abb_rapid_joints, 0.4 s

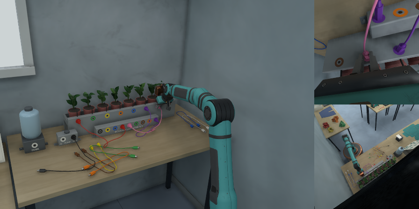R joints 21 14 91 12 36 -17, 886 -284 117, 63 -11 -76, 18 98 0, 16. Camera -440 917 910, 68 -61 -40, -65 -76 5
MoveAbsJ [20.7,13.8,90.8,11.7,36.0,-17.5], vmax, fine, tool0;
g_MoveTo 16.2;

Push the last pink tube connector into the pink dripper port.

MoveAbsJ [20.8,13.7,90.9,11.9,36.3,-17.7], vmax, fine, tool0;
g_MoveTo 29.2;
